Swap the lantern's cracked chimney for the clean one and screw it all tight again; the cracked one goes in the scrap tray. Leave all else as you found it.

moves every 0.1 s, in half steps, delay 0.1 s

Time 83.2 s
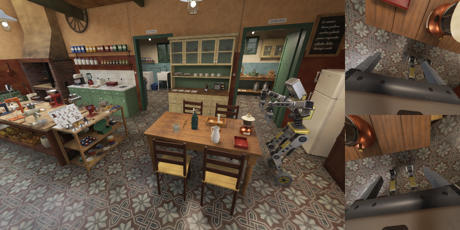C525 R801698712500600500529500596110e842655770 L766700618500600500529500596110e819634569

hold
L496496501502500506500
L489492504506500515500
L482488505507500525500
L477484507508500533500
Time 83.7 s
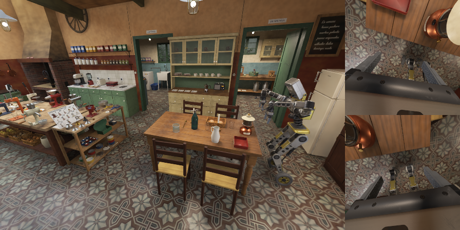C525 R801698712500600500529500596110e842655770 L764698619489599503529500596110e821634567

L475482507511500534500
L475480507511500534500
L475480507511500534500
L478480509510500533500
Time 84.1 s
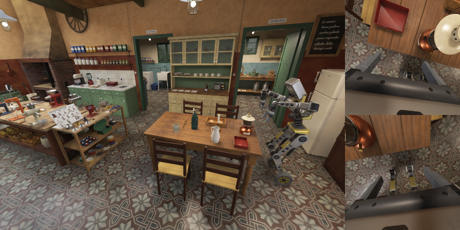C525 R801698712500600500529500596110e842655770 L759694620464593511529500596110e827637561

L481484507508502527500
L486488503505502519500
L493492503504500511500
hold
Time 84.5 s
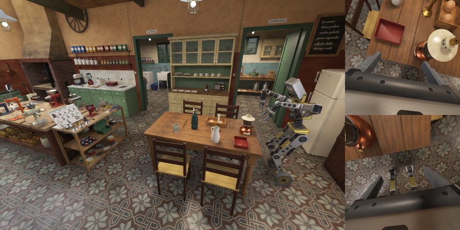C525 R801698712500600500529500596110e842655770 L756691621450585516530500596110e829639557

L498500501501500502500
hold
hold
R500494500 L500494500
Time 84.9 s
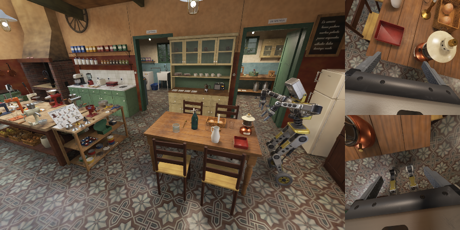C525 R801698712500600500529500596110e842655770 L755691621449585516530500596110e829639557

R500482500e500482500 L500482500e500482500
R500464500e500464500 L500464500e500464500
R500452500e500454500 L502452499e500454500
R500450500e500454500 L502450499e501454502
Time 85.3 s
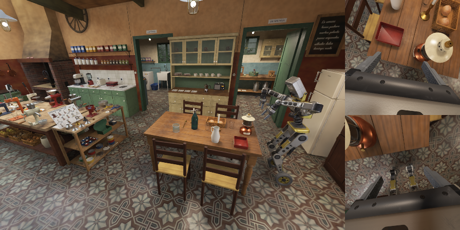C525 R801690712500600500529500596110e842648770 L755684621449585516530500596110e829633557

R500452500e500456500 L500452500e501456502
R500460500e500460500 L500460500e498458501
R500472500e499462503 L500472500e496462500
R500488500 L500488500
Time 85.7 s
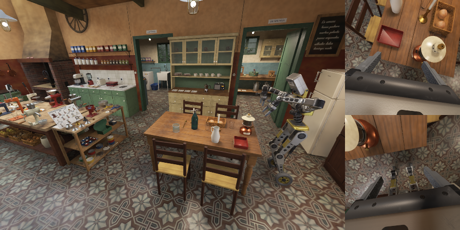C525 R801681712500600500529500596110e842639770 L756675621449585516530500596110e829624557

hold
hold
hold
hold
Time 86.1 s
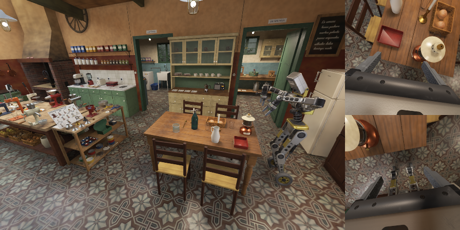C525 R801681712500600500529500596110e842638770 L756675621449585516530500596110e829623557

B500500501
B504500509
B512500525
R497500499 B520501542
L497502497 B526501555
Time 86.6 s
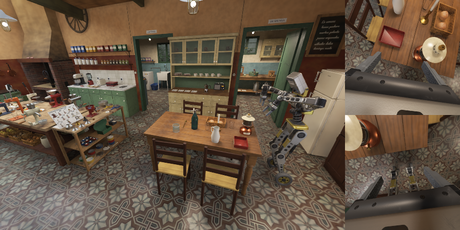C525 R796681708500600500525500597110e830638767 L755674616448585513525500597110e832623554

R497500497 L499502496 B529502562
B530502564
B528502561
B523501552
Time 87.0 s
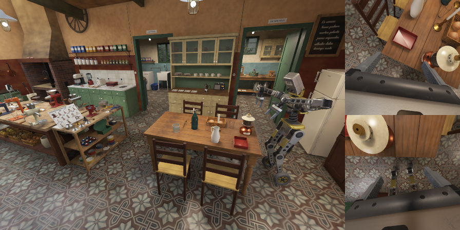C525 R776681692500600500506500600110e799638756 L754675593447585504506500600110e842623548

B517500537
B509500520
R503500503
R503500503 L501498502
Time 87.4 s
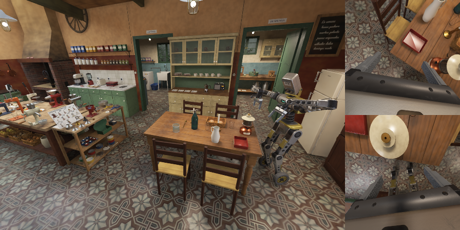C525 R768681682500600500496500600110e788638751 L755675582447585498497500600110e846623546

hold
hold
hold
hold
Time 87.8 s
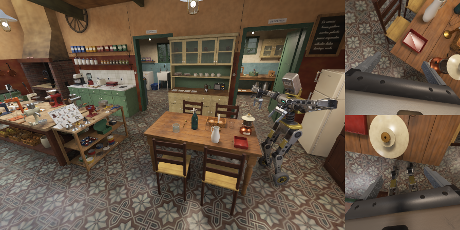C525 R768681683500600500497500600110e788638751 L755675582447585498497500600110e846623546

hold
R493502498500532500460
R485504495500568500460
R482506492500592500470
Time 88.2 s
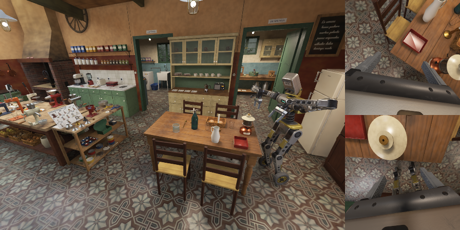C525 R767682682500600500521500598070e788638750 L755674582447585498497500600110e846623546

R480506493500604500500
R478506493500610500500e501480487
R477506491500612500500
R477506491501612502500
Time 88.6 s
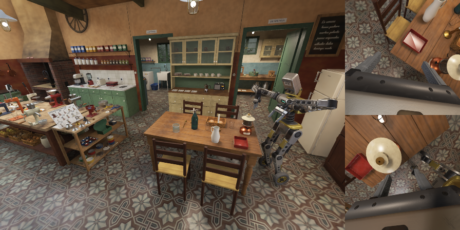C525 R762683681500600500586500552062e788634748 L755674582447585498497500600110e846623546

R477508491501612502500
R478508493500612500500
R478508493500612500500
R478508493500612500500e501484485
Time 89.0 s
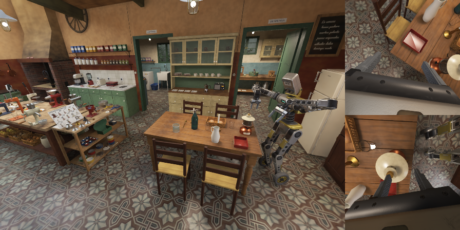C525 R757685679500600500595500470062e787633744 L755674582447585498497500600110e846623546

R477508491501612502500
R477508491501612502500
R478508493500612500500
R478508493500612500500
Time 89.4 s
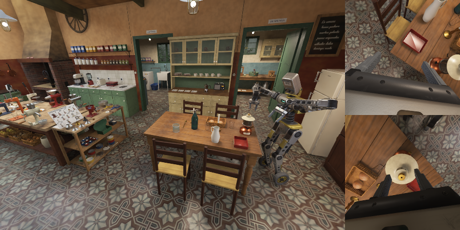C525 R752687677500600500541500409062e787630740 L755675582447585498497500600110e846623546

R480510493501612502500
R480510493501612502500e503486480
R480510493500612500500e502486478
R480512493500612500500
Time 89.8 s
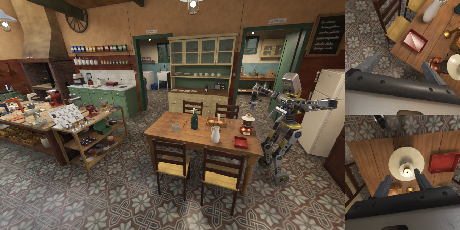C525 R748689676500600500458500409062e787628735 L755675582447585498497500600110e846623546

R480514493501612502500
R483514494501610502500
R485514495500602500500
R490514497500580500500
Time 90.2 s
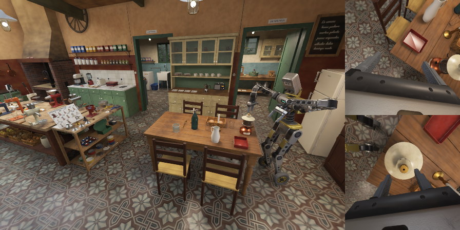C525 R744692674500600500405500468062e787626731 L755674582447585498497500600110e846623546

R495510498500554500500
R500504500500528500500
R500502500
hold
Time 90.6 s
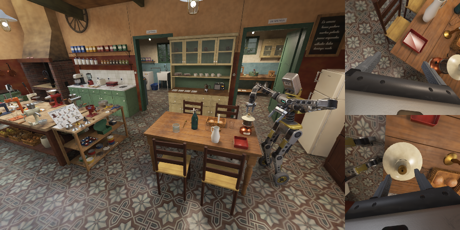C525 R743694674500600500400500494062e787626730 L755674582447585498497500600110e846623546

hold
R500512500500506500480
R500526500500514500500
R501536502500518500500
R501536502500520500500
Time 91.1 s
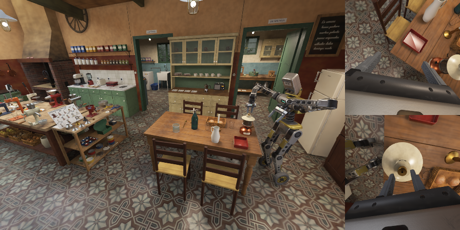C525 R743697674500600500400500500042e786628730 L755674582447585498497500600110e846623546

R500528500500516500500
R500520500500510500500
hold
R500504500500502500500
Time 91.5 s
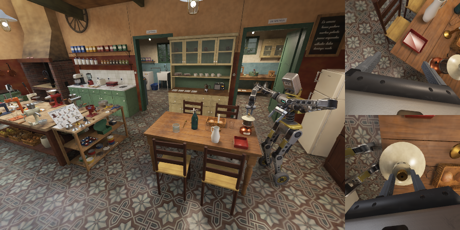C525 R743703674500600500401500511042e786629729 L755674582447585498497500600110e846623546

hold
hold
hold
R502498499500500500460
R502498499500500500460
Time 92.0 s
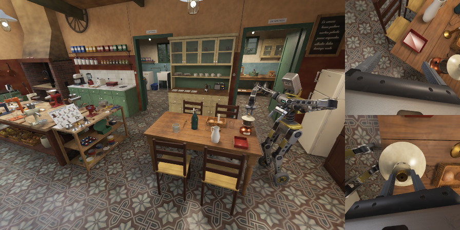C525 R743703674500600500401500511042e786629729 L755674582447585498497500600110e846623546

R500500500500500500467
R500500500
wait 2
R500504500
R500506500500496500500
R500508500500480500500
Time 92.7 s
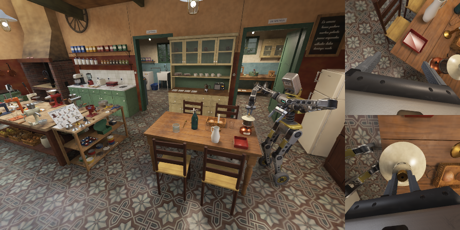C525 R744703674500600500401500510027e785629729 L755674582447585498497500600110e846623546

R500508500500460500500
R500508500500438500500
R500506500500422500500
R501506502500406500500e496512506
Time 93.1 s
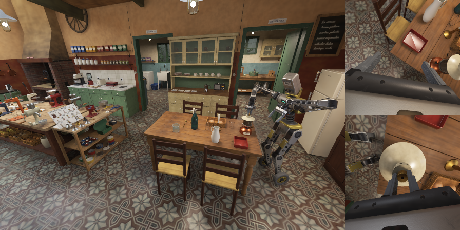C525 R744703674500600500405500469026e785631731 L755674582447585498497500600110e846623546

R498506501500392500500
R498506501500388500500
R498504501500388500500
R498502501500388500500
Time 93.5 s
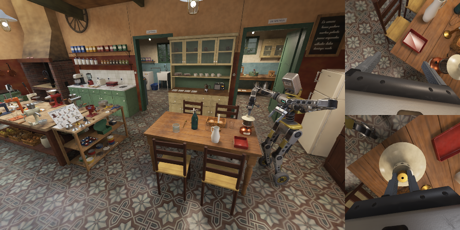C525 R744703674500600500457500410025e784635732 L755674582447585498497500600110e846623546

R498502501500390500500
R497500499500390500500
R497500499500390500500
R497500499500392500500e496512501
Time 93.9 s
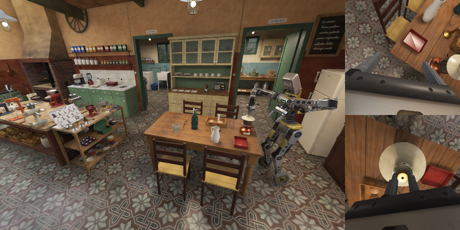C525 R744703674500600500537500407025e783638734 L755674583447585498497500600110e846623546

R497500499500396500500
R497500499500400500500
R499500496500400500500
R499500496500400500500
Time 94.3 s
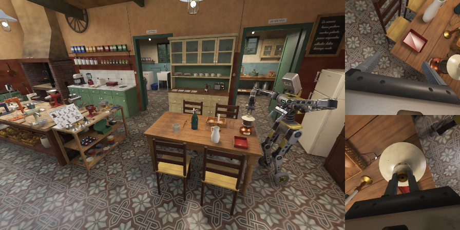C525 R744703674500600500591500458025e782641735 L755674583447585498497500600110e846623546

R499500496500400500500
R499500496500400500500e499502498
R499500496500398500500
R500500496500398500500
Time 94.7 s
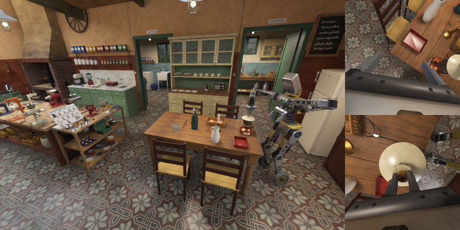C525 R744703674500600500595500531025e782642735 L755674582447585498497500600110e846623546

R500500496500400500500
R501500497500400500500
R501500497500400500500
R501500497500400500500
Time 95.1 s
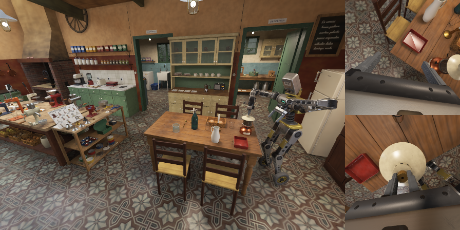C525 R743703674500600500549500587025e782645735 L755674582447585498497500600110e846623546

R501500497500400500500
R501500497500398500500
R502500499500400500500
R502500499500400500500e500500500
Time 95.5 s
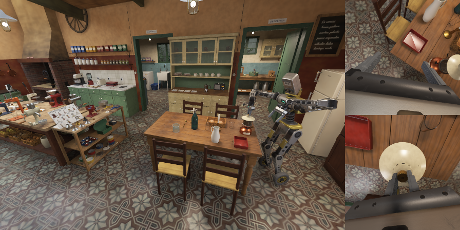C525 R743703674500600500476500597025e781647736 L755675582447585498497500600110e846623546

R502500499500408500500
R502500499500442500500
hold
hold
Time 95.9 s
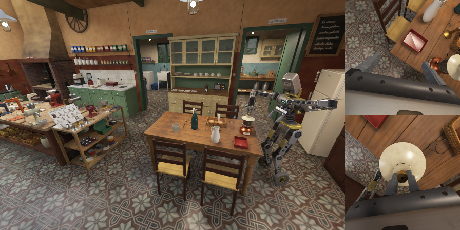C525 R743703674500600500437500577025e781647735 L755675582447585498497500600110e846623546

hold
R503498501500500500513
hold
hold
hold
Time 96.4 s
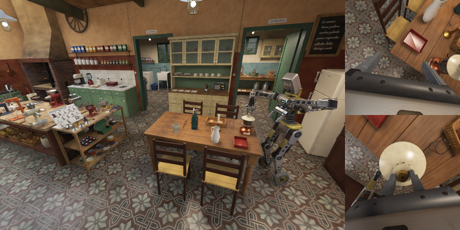C525 R744703674500600500436500577038e781647736 L755674582447585498497500600110e846623546

R498500501500526500500
R498500501500570500500
R500500500500600500500
R500500500500610500500
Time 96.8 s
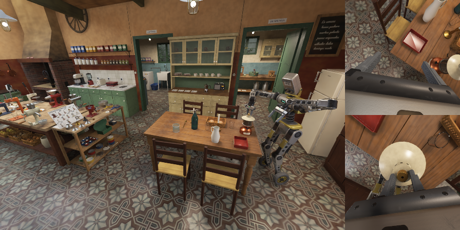C525 R744703674500600500466500594038e781646736 L755674582447585498497500600110e846623546

R500500500500610500500
R500500500500610500500e501488497
R500500500500612500500
R500500500500612500500
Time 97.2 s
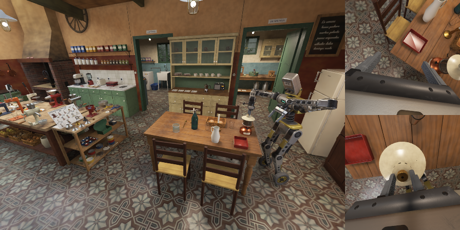C525 R744703674500600500547500588038e782644735 L755674582447585498497500600110e846623546

R500500500500610500500
R500500500500610500500
R500500500500612500500e503484497
R500500500500612500500
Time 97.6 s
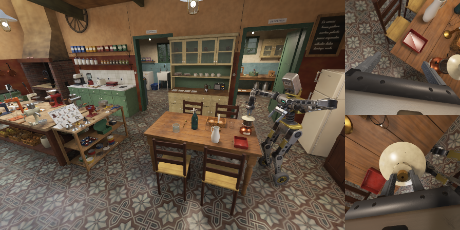C525 R744703674500600500597500524038e782642735 L755675582447585498497500600110e846623546

R500498500500610500500
R502500499500610500500
R500500500501610502500
R500500500500612500500
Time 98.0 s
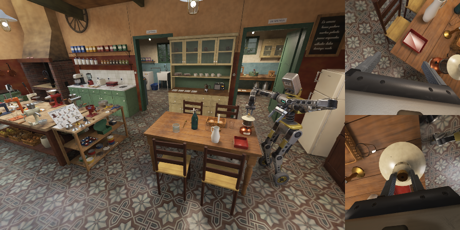C525 R744703674500600500583500444038e783640734 L755674582447585498497500600110e846623546

R500500500500612500500
R500500500500610500500e503480492
R500500500500610500500
R500500500500612500500
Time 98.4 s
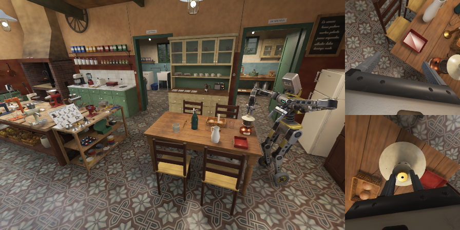C525 R744703674500600500514500401038e783636733 L755674582447585498497500600110e846623546

R500500500500612500500
R500500500500610500500
R500500500500610500500
R500500500502612499500
